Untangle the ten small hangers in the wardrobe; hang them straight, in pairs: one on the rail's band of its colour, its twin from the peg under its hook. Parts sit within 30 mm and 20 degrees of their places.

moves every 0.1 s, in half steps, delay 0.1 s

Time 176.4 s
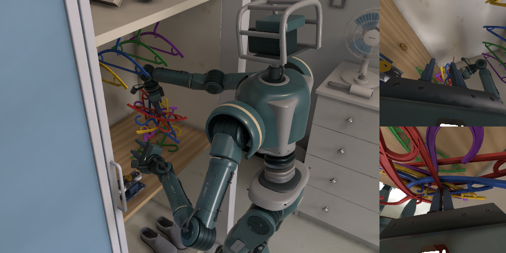C533 R461729630517598510480494598005e525679606 L444717549442504581545418536036e504713434

R483486453464578510500 L484502501511508494500
R480488450461576506500 L485502504511508494500
R476486447459576501500 L485502504513508494500
R473486445458576497500 L487502504515506494500
R469486440455574491500 L489502504515506494500
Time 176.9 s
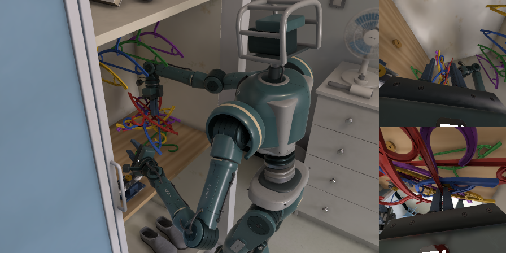C533 R456726617501595469547527584005e526679608 L440718549448498586542413524036e506717438

R464486437454572486500 L491504507517506495500
R456484434454572482500 L494504511519504495500
R451486431459572479500 L497506516521502495500
R448486437467566480500 L501506518519500497500
R448488447478558486500 L503508521517498497500
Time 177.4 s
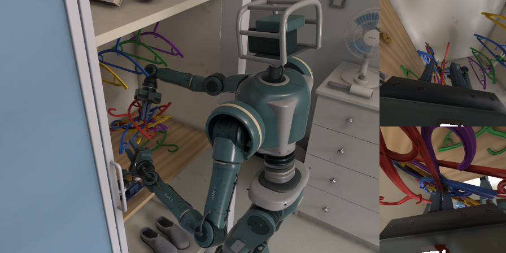C533 R445723600481578440589540524005e525681606 L438719552451486586539408507036e513726447

R459492465487542492500 L503504517512498498500
R475496480495524495500 L504502513509498497500
R487498492498512498500 L503502507504498499500
R495500495
hold
